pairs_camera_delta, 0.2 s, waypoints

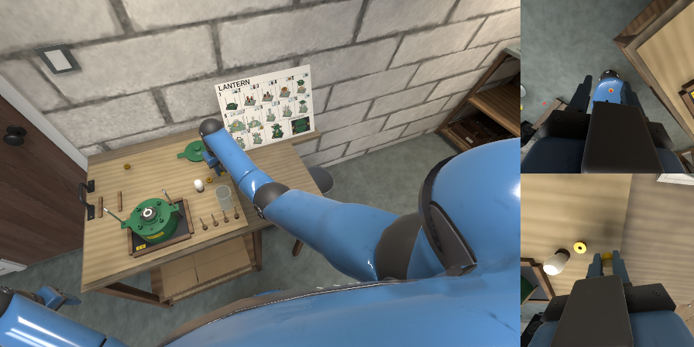R -154 -13 910, 0 56 83, 82 -48 32, 21. L -538 379 629, -8 53 84, 52 -70 49, 54. Base. Camera 816, -1 -56 -83

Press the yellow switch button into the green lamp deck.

R: position x=-6 y=-1 z=+7 rotation rx=+0.0 ry=+0.0 rz=+0.1 grip=-5 | L: position x=-5 y=-1 z=+6 rotation rx=-0.4 ry=+0.4 rz=-0.2 | base forward=+2 left=+1 turn_left=+0.0
